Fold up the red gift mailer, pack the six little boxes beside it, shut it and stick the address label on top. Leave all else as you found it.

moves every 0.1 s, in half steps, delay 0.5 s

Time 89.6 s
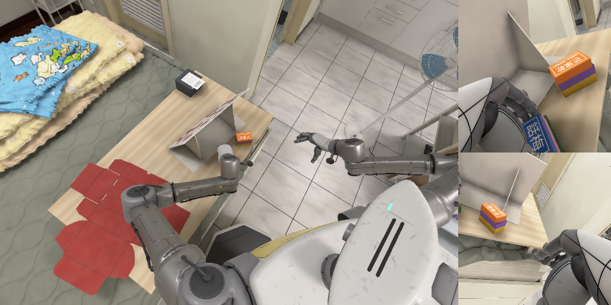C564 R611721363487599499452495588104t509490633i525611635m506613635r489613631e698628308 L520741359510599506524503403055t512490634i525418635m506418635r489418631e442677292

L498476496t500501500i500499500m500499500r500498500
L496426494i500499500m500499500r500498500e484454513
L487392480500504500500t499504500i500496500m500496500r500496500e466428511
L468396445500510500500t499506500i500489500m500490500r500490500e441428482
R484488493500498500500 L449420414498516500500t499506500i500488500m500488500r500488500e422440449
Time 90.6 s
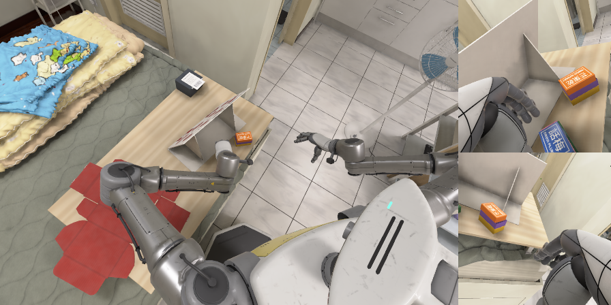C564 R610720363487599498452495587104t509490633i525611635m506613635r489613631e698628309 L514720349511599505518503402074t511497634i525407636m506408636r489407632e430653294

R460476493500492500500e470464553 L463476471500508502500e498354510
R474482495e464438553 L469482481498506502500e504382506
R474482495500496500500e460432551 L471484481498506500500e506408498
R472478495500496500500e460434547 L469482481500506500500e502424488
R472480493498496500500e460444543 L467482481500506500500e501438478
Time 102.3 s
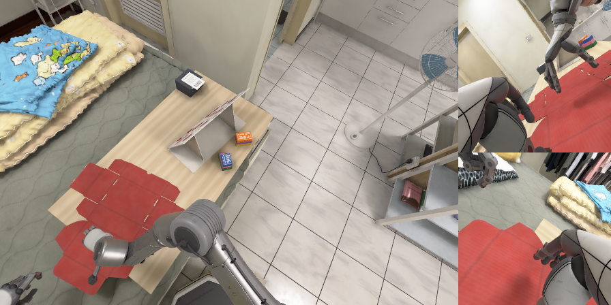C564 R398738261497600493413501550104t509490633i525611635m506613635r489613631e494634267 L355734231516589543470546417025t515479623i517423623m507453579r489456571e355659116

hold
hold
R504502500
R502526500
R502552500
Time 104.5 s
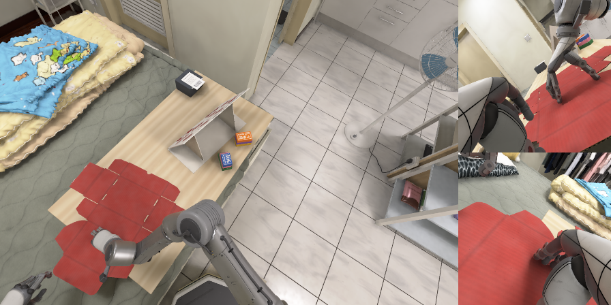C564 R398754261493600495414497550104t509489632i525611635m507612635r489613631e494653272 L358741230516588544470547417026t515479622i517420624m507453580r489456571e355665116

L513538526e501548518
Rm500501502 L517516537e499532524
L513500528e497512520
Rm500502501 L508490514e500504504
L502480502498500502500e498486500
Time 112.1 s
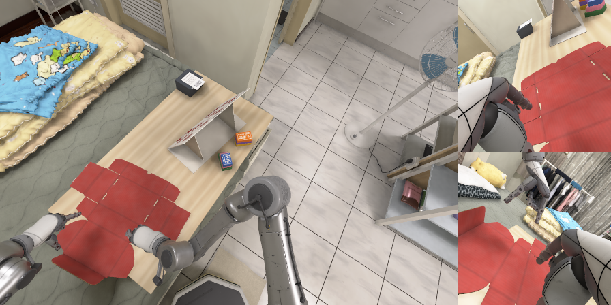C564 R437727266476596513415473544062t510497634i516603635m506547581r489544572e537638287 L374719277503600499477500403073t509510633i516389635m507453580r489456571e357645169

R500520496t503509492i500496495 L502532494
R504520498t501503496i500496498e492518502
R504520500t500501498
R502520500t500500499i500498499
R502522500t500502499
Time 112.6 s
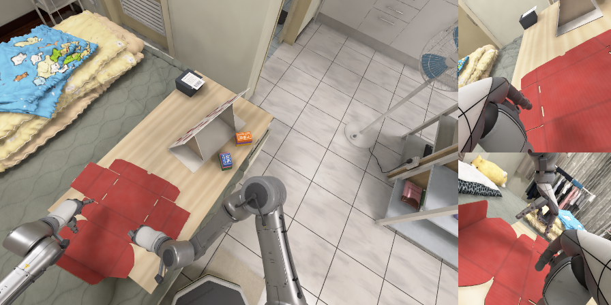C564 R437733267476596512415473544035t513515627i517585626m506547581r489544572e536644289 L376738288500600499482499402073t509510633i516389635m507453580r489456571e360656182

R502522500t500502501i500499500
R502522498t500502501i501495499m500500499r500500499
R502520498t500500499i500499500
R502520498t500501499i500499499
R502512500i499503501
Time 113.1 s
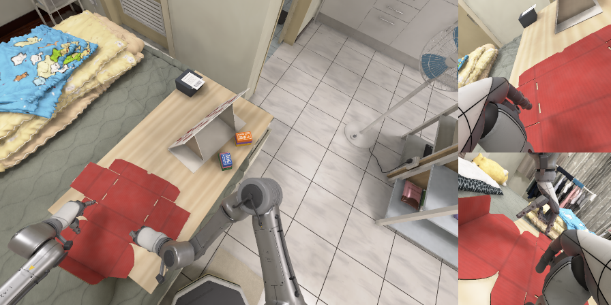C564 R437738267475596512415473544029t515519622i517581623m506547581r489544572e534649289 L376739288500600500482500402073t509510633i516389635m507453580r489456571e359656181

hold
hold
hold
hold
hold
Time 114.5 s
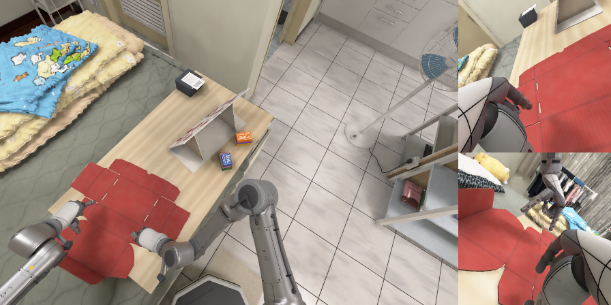C564 R437744267475596512415472544026t515521622i517580624m506547580r489544571e534654290 L376739288500600500482500402073t509510633i516389635m507453580r489456571e359656181

R496508502 L502530496
R490506506 L502518498
R486506508t500500502
R484504509t500500502 Li501499500
R486502508 Lt500498501
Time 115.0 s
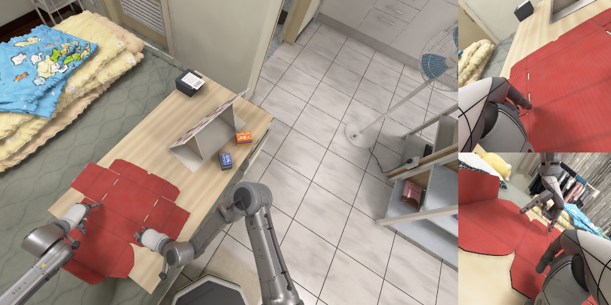C564 R436755267475596512415473544026t515521621i516580624m506547580r489544571e531664290 L376753288500600499482499402073t509510633i516389635m507453580r489456571e360666184

R490496506
R494488504
R494476504t500501501 Li501498500
R492464504e496468498 Lt500497501
R486456508t501504499
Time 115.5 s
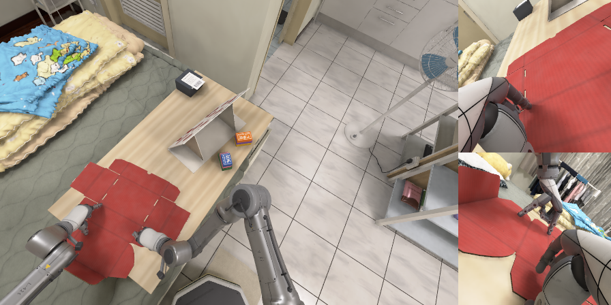C564 R434755268476596512414473544027t515520622i516580624m506547580r489544571e529664290 L377754288500600501482501402075t509512633i516388634m507453580r489456571e360667184

R480452511502500500500t501505499
R467452517t501507498 Li501497499
R457454521t501508499 Lt500496501
R445464526t502510499e468468487
R435476532t502511499e461480485
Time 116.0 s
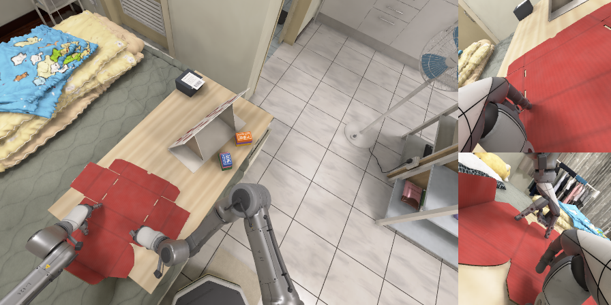C564 R432750269475596512415473544030t514517624i516580624m506547580r489544571e529658289 L377754288500600501482501402074t509511633i516389635m507453580r489456571e360667184

R427500533e451510484
R427516533t501505500e450530486 Li502498499
R439530530t500502500e456540488
R449542524t500500501 Lt501495501
R465548517t500499500 Li502497499
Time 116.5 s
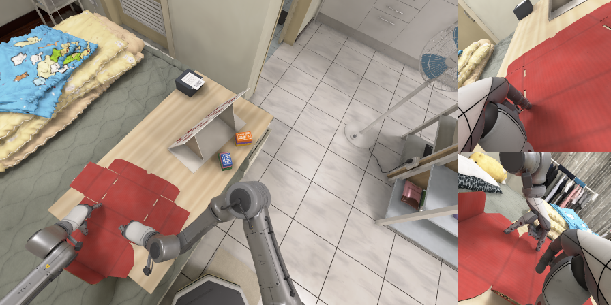C564 R423739274476596513414473544027t515520621i516580624m506547580r489544571e523649286 L376754288499600500482500402074t509511633i516388634m507453580r489456571e360667184

R478546511t499498500 Lt501495502
R490532506t499497500
R498510502t499497501 Lt501494502
R508476496t499496501 Li502496499
R520452491e514454504
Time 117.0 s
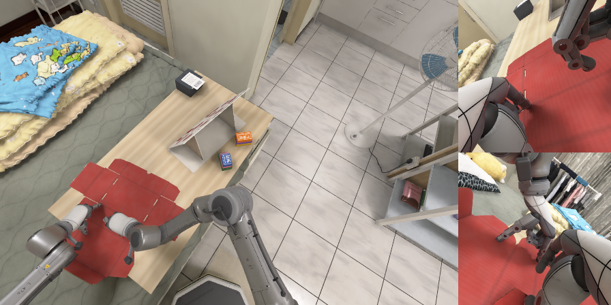C564 R406746281476596513414473544022t516526622i516580624m506547580r489544571e512659283 L376754288500600501482500402074t509511632i516389634m507453580r489456571e360667184

R539438483t499497500e526438507
R553438478e540434509 Lt501494501
R555448476t500499500e538448507
R547458480t500501500e532460505
R528476487e518478503 Li502499500
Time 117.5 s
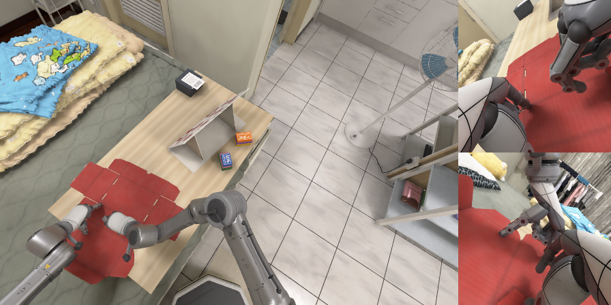C564 R405748282475596513415472544025t515522622i516580624m506547580r489544571e513659284 L376754288500600500482500402074t509511633i516388634m507453580r489456571e360667184

Re506490500 Li501500500
hold
Lt501495501
hold
Li501500500
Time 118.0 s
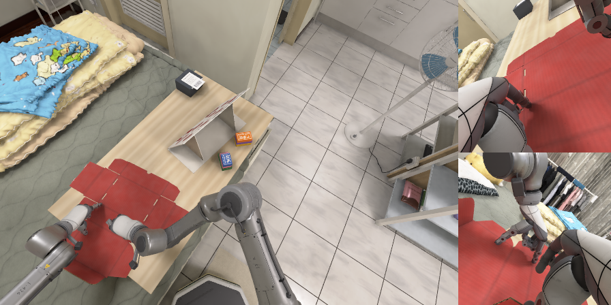C564 R417735276475596514415472544027t515521622i516580624m506547580r489544571e521647286 L376754288499600500482500402075t509510632i517386634m507453580r489456571e360667184

Li501501500
R502502502 Li501501501
hold
Li501502501
Li501502501
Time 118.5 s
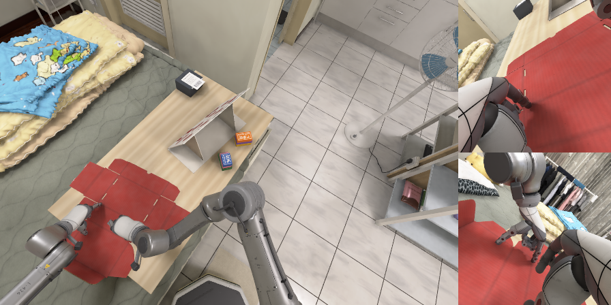C564 R417735276476596513415472544026t515521622i516580624m506547580r489544571e521646285 L376755288500600500482500402075t509511632i516386634m507453580r489456571e360667184

hold
Li501503501
R506486504500502500500 L504502498
R519450517500504500500 L506462500
R541426535500508500500e548434498 L518426511500498500500e502454506
R572442561500514500500e572448507 L543420534502494500500t500501500e515460529
R593476581500518500500e584480513 L570448554500492500500t499504500i499499500
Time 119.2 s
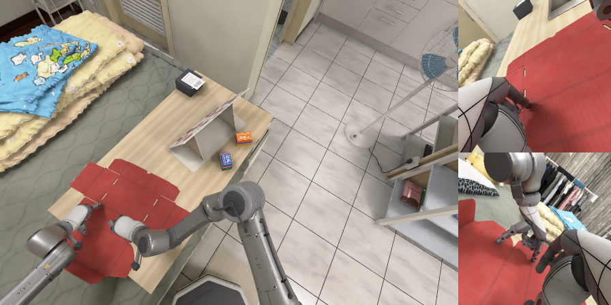C564 R417735276476596513415472544026t515521622i516580624m506547580r489544571e521647285 L376755288500600500482500402075t509511632i516387634m507453580r489456571e360667184

R601500594498520500500e590500515 L584480569500490500500
R599504595498520500500e590504511 L585496575500488500500
R599500592500520500500e590504507 L580508569500488500500
R597504587502520500500e580506503 L568512554502490502500
R593522583500520500500 L541508529502494502500
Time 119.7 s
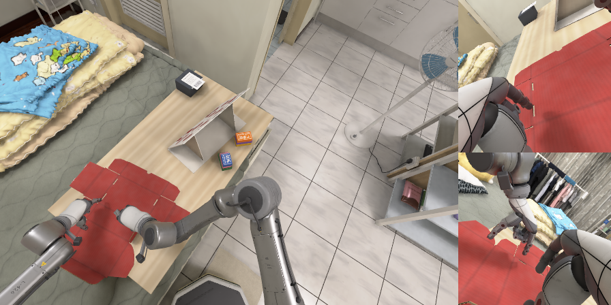C564 R430724288477596516419472551026t515521622i516580624m506547580r489544571e535636287 L384742294500600500485500401071t509508633i517389635m507453580r489456571e362660188

R578548571500516498500
R547588542500510498500 L500498500
R517602517e493588518 L500500498
R502570502
hold
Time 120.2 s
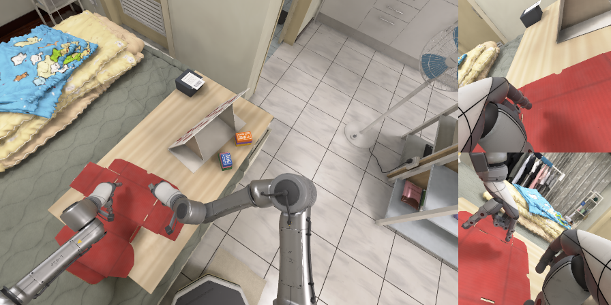C564 R454726312479596519430472565026t515521622i516580624m506547580r489544571e558638288 L401744310500600500494500400073t509510633i516388634m507453580r489456571e372665204

R500498494
hold
hold
R500500500
R498500498 L498502498
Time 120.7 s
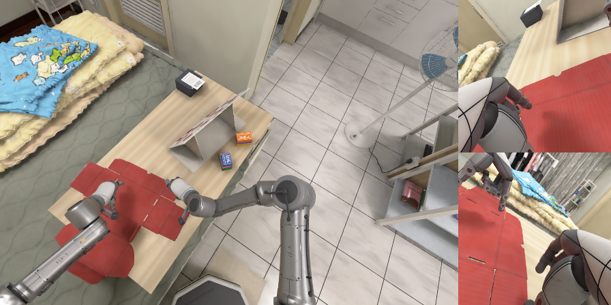C564 R461744318481596519432473568026t515521622i516580624m506547580r489544571e561652291 L401744310500600500494500400073t509510633i516388634m507453580r489456571e372665204

L496500496
hold
hold
hold
hold
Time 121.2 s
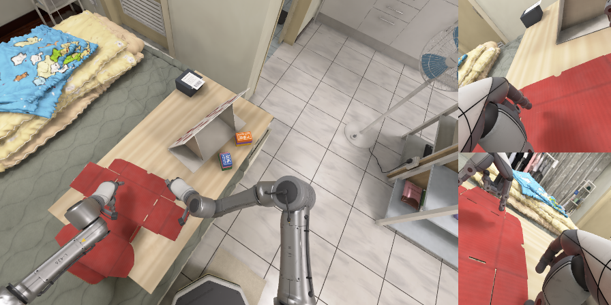C564 R460744317481596520432473568026t515521622i516580624m506547580r489544571e561652291 L401744310500600500494500400073t509510633i516388634m507453580r489456571e372666204

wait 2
R502532498 L502534498
R504562498500502500500e492556508 L502568498
R504568500e486562506 L502572498
R500546500e492544504 L500546500
R496524498e490530502 L502522496
R492508502e488514502 Li501499500
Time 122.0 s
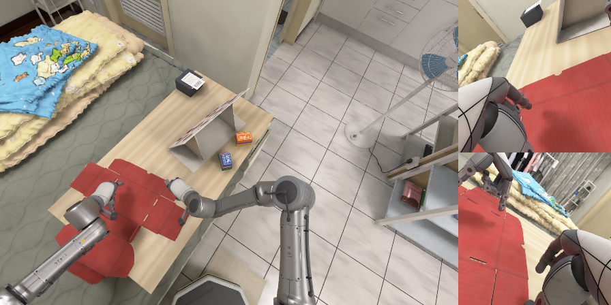C564 R460745317481596520432472568026t515521622i516580624m506547580r489544571e561654291 L401746310500600500494500400073t509510633i516388634m507453580r489456571e372667204

R488508506e486510502
R486506508e486508502
R484506507t500500501e486510502
R486504508e488506502
R490496504e490504500 Lt500498500
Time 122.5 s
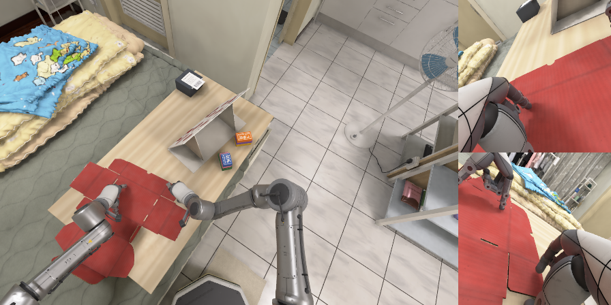C564 R460755317481596520433473569026t515521622i516580624m506547580r489544571e559662292 L401754310499600501494500400074t509511633i516388634m507453580r489456571e374674205

R494488504e494494500 Lt500498501
R492476504e498484500 Li502500500
R490464504e498474500
R486456506t501505499e492470498 Lt500496501
R478450509t501506499e486466498
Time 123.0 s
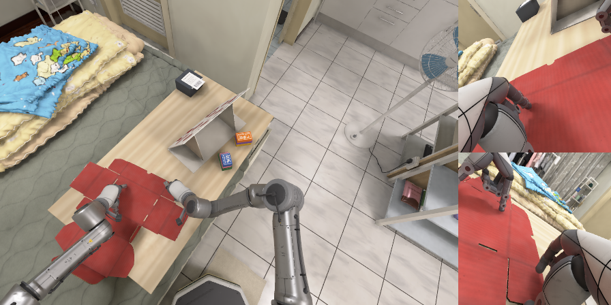C564 R457755319481596519433473569028t515520622i516580624m506547580r489544571e556662292 L401755310499600500494500400075t509511633i516388634m507453580r489456571e374674205

R465450515t501508499e474466497
R453450520t502509499e462468497 Lt501495501i502498499
R443466524t502511499e450480496
R433480530t502512499e438494496
R427502533e426512495
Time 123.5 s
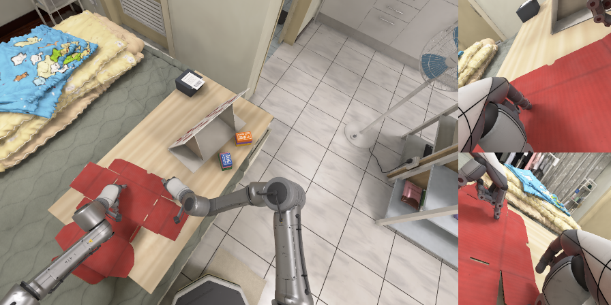C564 R455747320481596519433473569032t514515623i516580624m506547580r489544571e555656292 L401754310499600501494501400074t509512632i516389635m507453580r489456571e374674205

R427520533t500503501e428530495 Lt501495501i503498499
R437536530t500499502e434546496 Lt501494501
R447546526t499496502
R463550519t499495502
R476548511t499495501
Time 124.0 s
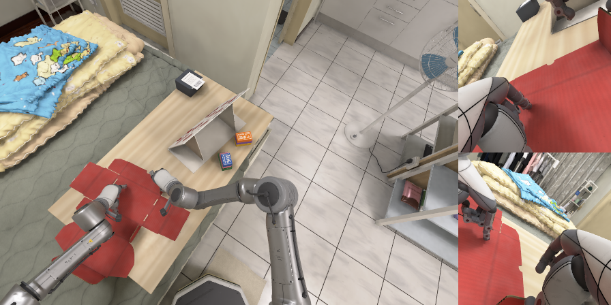C564 R439739328481596519432473569019t516529620i516580624m506547580r489544571e542650291 L401755310499600500494500400075t509512632i516389634m507453580r489456571e374674205

R488532506t499495501
R498512502 Li501498499
R508478496t499497500
R520452491e520456503
R537436483t500498500e538436503
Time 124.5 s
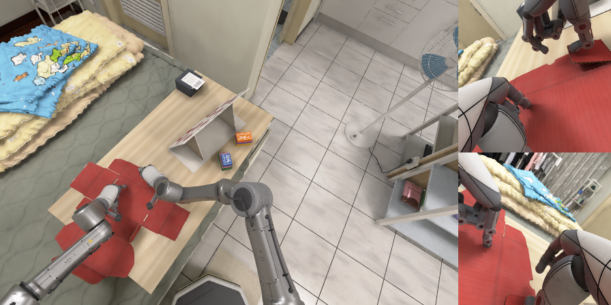C564 R429750333481596519433473569023t515524622i516580624m506547580r489544571e529662290 L401754310499600500495500400074t509511632i517388634m507453580r489456571e374673205

R555438472e554438504
R570444452500496500500t500501500e570440502
R578452435500490500500e584450501
R579466417498486500500e584458497
R575480405498482498500 Li501498499
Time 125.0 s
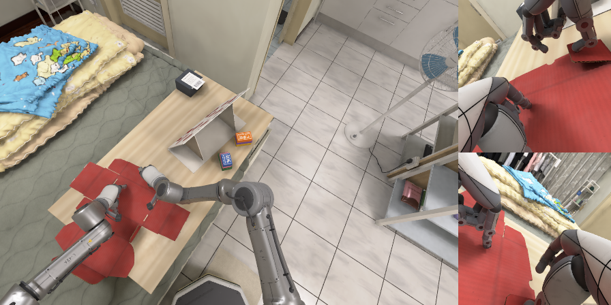C564 R432744331481596520433472569027t515520623i516580624m506547580r489544571e533656290 L401754310499600500494500400074t509511632i517388634m507453580r489456571e374673205

R572488396498480498500 Li501497499
R570494398498480498500e576492495
R566520400496480498500e560512496
R557548404498480498500e546538502 Li502497498
R549572408498480500500e534564505
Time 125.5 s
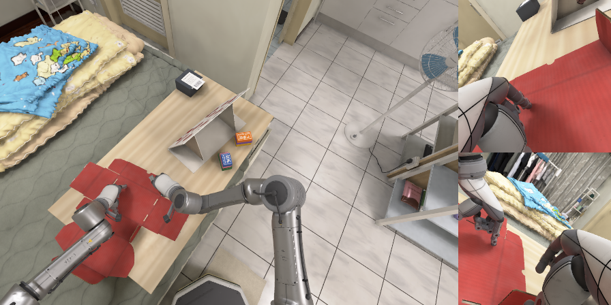C564 R450733313478596519427471562027t515521623i516580624m506547580r489544571e554644290 L401754310499600500494500400074t509510632i516388634m507453580r489456571e374673205

R543572417498480500500e528566505
R528552447
R511522478 Li501496498
hold
hold
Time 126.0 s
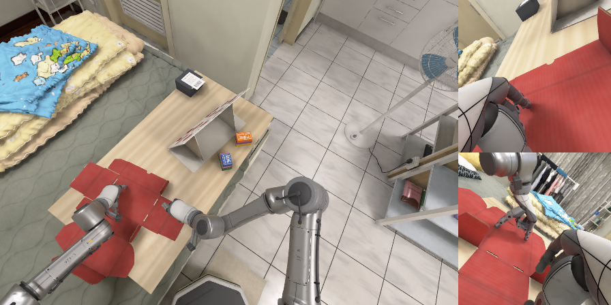C564 R466739288476596516418471549027t515521623i516580624m506547580r489544571e569650289 L401754310499600500494500400074t509510632i516387634m507453580r489456571e374673205

hold
hold
Li502495498
R502502500
hold
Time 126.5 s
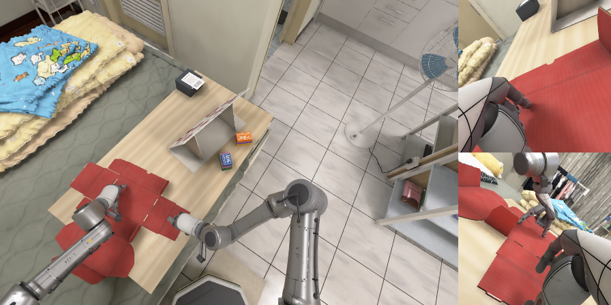C564 R469746281475596513415472545027t515521623i516580624m506547580r489544571e571656290 L401754310499600500494500400074t509510632i516387634m507453580r489456571e374673205

hold
Li501494498
hold
Li501495497
R500520502500498500500 Li501498499
R500546502 Li501500500
R498554502 Li501502501
R498540502e488532504 Li501503502
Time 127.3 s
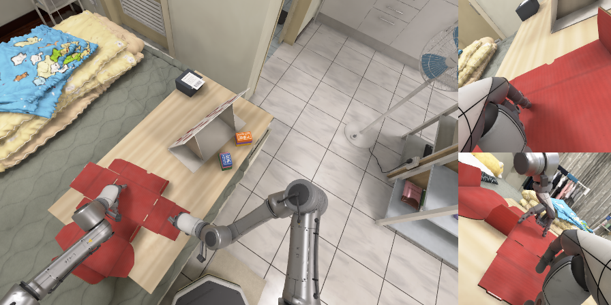C564 R469746281475596513415472545027t515521623i516580624m506547580r489544571e571656290 L401755310499600500494500400075t509510632i516385633m507453580r489456571e374673205

R496522502e490516504 Li501504502
R494510502 Li501505502
R488510506 Li501506502
R484508507 Li500507503
R484508509 Li500508503
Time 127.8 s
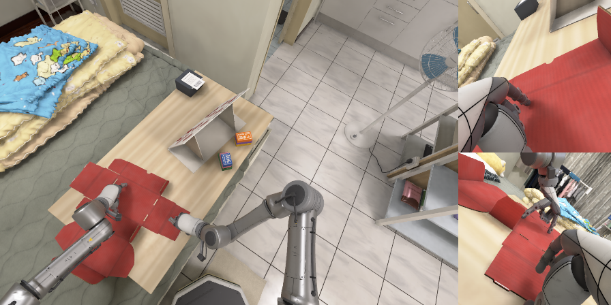C564 R469755282475596513415472544027t515521622i516580624m506547580r489544571e570664290 L401755310499600499494499400077t509510632i517382632m507453580r489456571e374673206

R484506507t500501501 Li500508503
R488500506 Li501509503
R492490504 Li501509503
R494480502t500502501 Li501510503
R494470502
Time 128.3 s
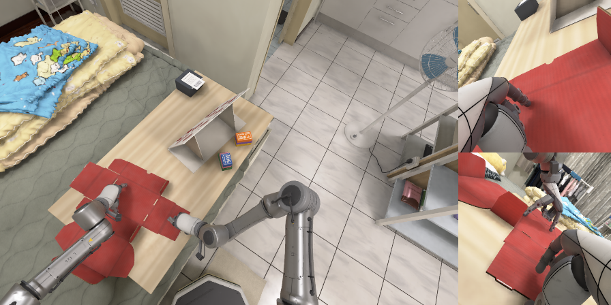C564 R467755283476596512414473544027t515520621i516580624m506547580r489544571e568664291 L401755310499600499494499400076t509510632i516383632m507453580r489456571e374673206

R490462504t501504500e496466500 Li501510503
R484458505t501505500e488460500 Li501511503
R476454511t501507499 Li501511504
R467450515 Li501512504
R457456521t502510498
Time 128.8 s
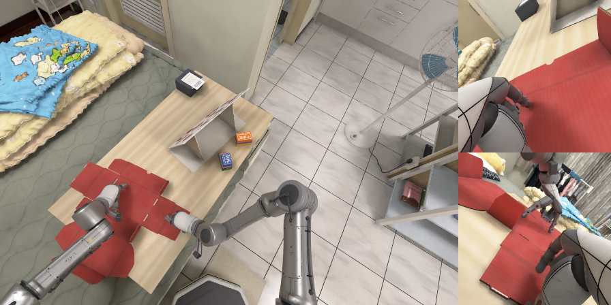C564 R465752284476596513415472544030t514518623i516580624m506547580r489544571e567661291 L401755310499600500494500400076t509511632i516385633m507453580r489456571e374673206

R449466522t502512498
R447482524t502513499 Li501511503
R447498524t502514500e454498502
R461508515e464508503
hold
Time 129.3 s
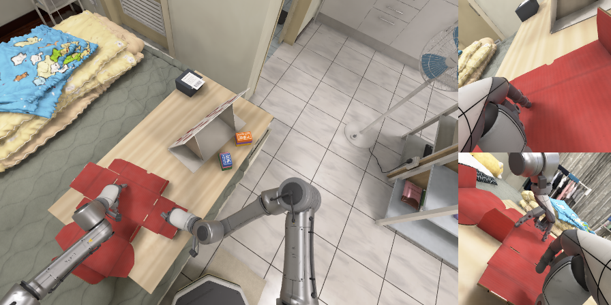C564 R461742286475596513415472544032t514515623i516580624m506547580r489544571e564651290 L401755310499600500494500400075t509511632i516387634m507453580r489456571e374673205

Rt499496504
R500502500t499495503
Rt499495502 Li501509502
Rt499495501
Rt500502500i500498500
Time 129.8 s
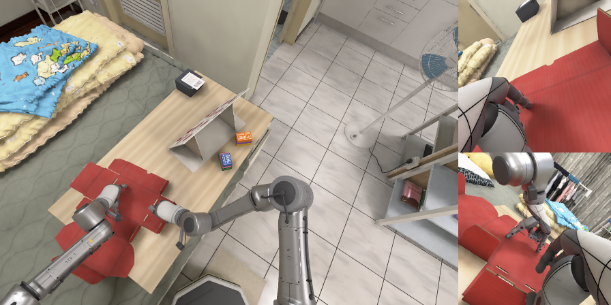C564 R450738291476596513414473544015t517532619i516580624m506547580r489544571e555648291 L401754310499600500494500400074t509511632i516388634m507453580r489456571e374673205

R502502498498500498500t501503499i501494500
R504504498498498496500t501502499 Li500509502
R506506498498498496500i501494500
R506504498498498496500i501494500 Li500511503
R506504498498500496500i500494500 Li501512503
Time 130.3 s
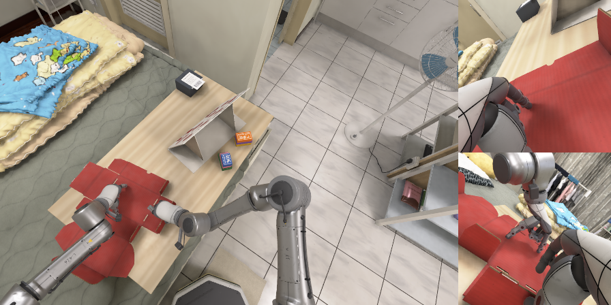C564 R450739291475596513415472544024t515523624i516580624m506547580r489544571e556649291 L401754310499600501494500400074t509511632i517388634m507453580r489456571e374673205

R506504498498500496500i500494500 Li501514503
R506506496498498496500i500494500
R506504496498498494500i501494500
R504504498498498494500i501494500m500500501
R504504498498500496500i501494500
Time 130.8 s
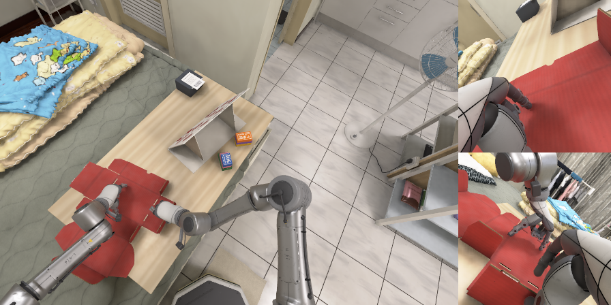C564 R451740291478597511413475544018t515525622i518572624m506547580r489544571e555648291 L401754310499600500494500400074t509511632i516388634m507453580r489456571e374673205

R506506498498500496500i500494500
R506506498498498496500i500494499
R506504498498498496500t500503499i500497498
R506504498496498494500t501512497i502491494m500500498r500500498
R506504498t502521494i504484489m500500496r500500497
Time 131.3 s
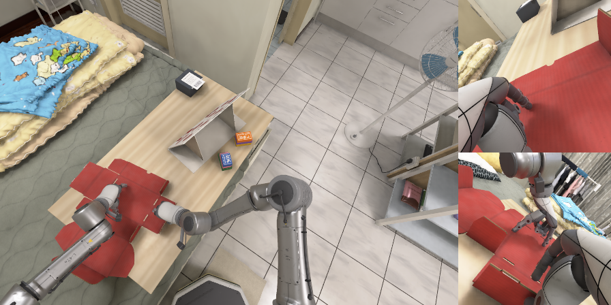C564 R453741290482598509412480543014t515525623i519563625m507547580r489544571e555646290 L401754310499600501494501400073t509511632i516389634m507453580r489456571e374674205

R504504498498500496500t502525491i505480485r500500497
R502500498498500496500t501518494i503486491m500500497r500500497
R498494500t501521493i503483490m500500497r500500497
R496486500t501521493m500500497r500500497
R494480502500500498500t502524491i504481487m500500497r500501497
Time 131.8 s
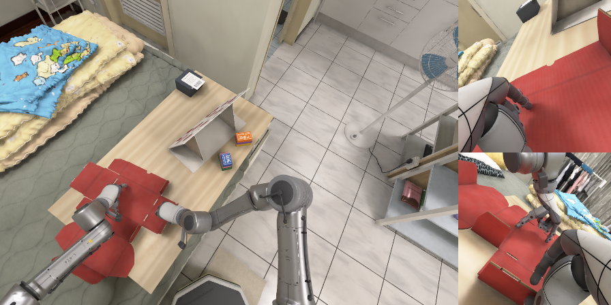C564 R455742289486599507411484542003t517531621i520553621m507547579r489544570e554644290 L401754310499600501494501400073t509511632i516389634m507453580r489456571e374674205

R488470506498500496500t503525489i505479484m500500497r500501497
R480460509498500494500t503525489m500500497r500501497
R470452513498500494500t503525488m500500497e455434478
R461448517498500494500t503526488m500501497r500501498e447432474
R451450522496500492500t503526489
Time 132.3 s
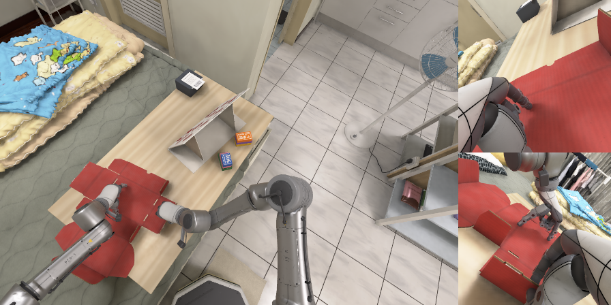C564 R455741289487599506411486543000t517536622i521550620m507547574r489544565e553641289 L401754310499600501494501400073t509511632i516390634m507453580r489456571e374674205

R441456526496500492500t503526488m500501498r500502499
R433466530498500492500t502526488m500501499
R435478530498498492500t502526488i505479482
R451490522498498494500t503526489
R474498511t503526489
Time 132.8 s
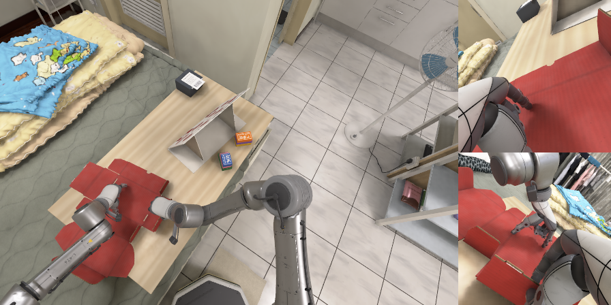C564 R449730292492600504410491543000t517536622i521549621m507548569r489545561e542626284 L401754310499600501494501400073t509511632i516390634m507453580r489456571e374674205

R514508494502500504500t502526489
R549514478506500510500t502526489
R567522468506498514500t502526489i505478482
R565526470506498514500t502526489 Li500513503
R541520479504498510500t502526488i505479482
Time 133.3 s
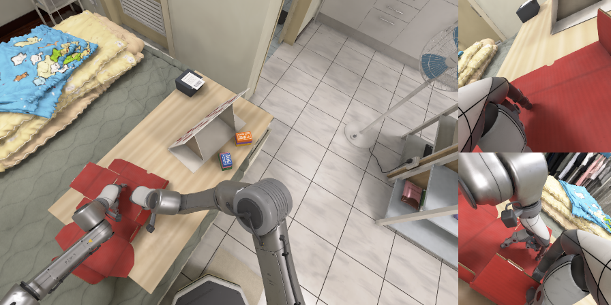C564 R435723299500600500410499543000t517535622i521550622m507549568r489547560e524616275 L401754310500600501494501400073t509510632i516390634m507453580r489456571e374673205

R516510491t502526488
Rt502525488
Rt502525488
Rt502525488 Li501512503
Rt502525488
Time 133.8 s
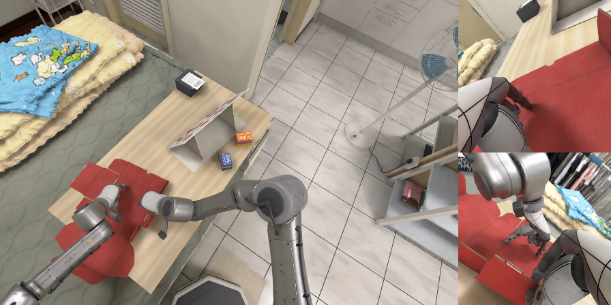C564 R447727293492600505410490543000t517536622i521549621m507549568r489547560e544626284 L401754310499600501494501400073t509510632i516390635m507453580r489456571e374674205

Rt502525488
Rt502525488
R500498498t502525489
Rt502525489
Rt502525489
Rt502525488
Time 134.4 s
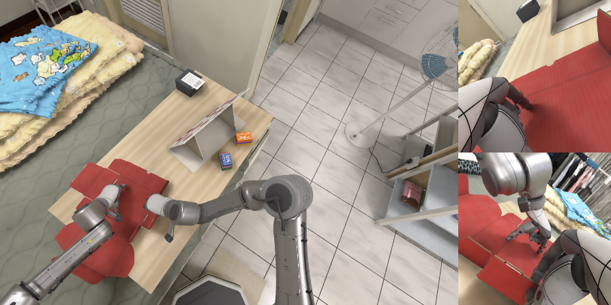C564 R447728293490599505410489543000t517536622i521549621m507549568r489547560e546627285 L401754310499600501494501400073t509510632i516390635m507453580r489456571e374673205

Rt502525488
Rt502525488
Rt502525488
Rt501516494i503486490
Rt500503499i500497498
Rt500499500i500501500
hold
Rt500499499i500501500
hold
Rt499496500i499503501
Rt498492500i498512501m500501503r500498504
Rt498490500i497518501m500498507r500499505
Rt498490500i497519501m500496507r500499506
Rt498490502i498515500m500499507r500499506
